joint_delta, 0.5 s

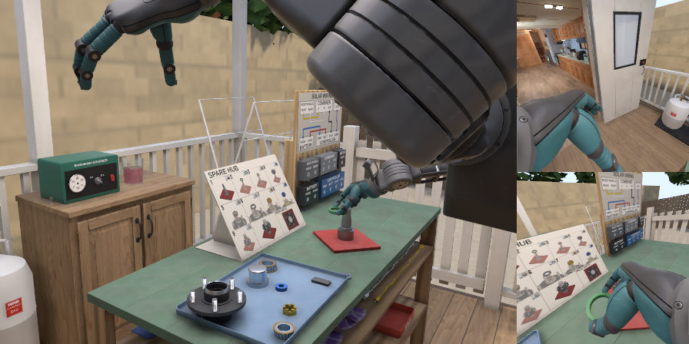R joints 32 64 -57 116 10 -52 127, 568 -265 1031, 46 49 -74, 73 -69 -1, 37, tips 15 10 124, 15 80 125, 6 45 64, -10 42 58. L joints 74 119 -35 133 80 -93 103, 336 520 1424, 48 -5 -88, -18 -98 -5, 96, tips 15 12 123, 21 -106 124, 4 -106 125, -13 -107 122. Torso joints 577. Base. Camera -222 785 1421, 73 -65 -21, -67 -75 2

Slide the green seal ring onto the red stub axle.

R554570507369679667351485t500506500i500494499m500500500r500499501 L499499501499500499500500 B500500500
